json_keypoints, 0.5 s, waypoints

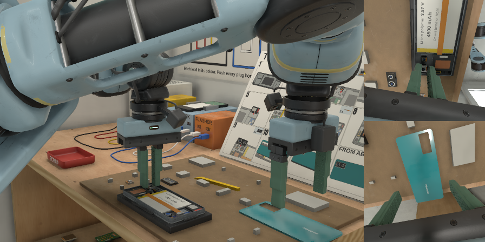R 523 -404 869, -1 1 -100, 98 -22 -1, 92. L 464 -128 841, -1 -1 -100, -92 40 1, 13. Base. Camera -87 -682 1122, 74 64 -21, 65 -76 0
{"right": {"points": [524.1, -404.7, 989.3, 468.4, -391.9, 869.9, 577.7, -416.3, 868.8]}, "left": {"points": [464.8, -127.3, 961.2, 448.8, -121.5, 841.3, 478.7, -134.7, 841.2]}, "base": [0.0, 0.0, 0.000]}

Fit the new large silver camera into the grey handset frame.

{"right": {"points": [524.4, -404.7, 989.1, 468.5, -391.9, 869.7, 577.8, -416.3, 868.4]}, "left": {"points": [464.9, -128.5, 964.7, 448.0, -125.8, 844.8, 480.0, -133.0, 844.6]}, "base": [0.0, 0.1, 0.000]}
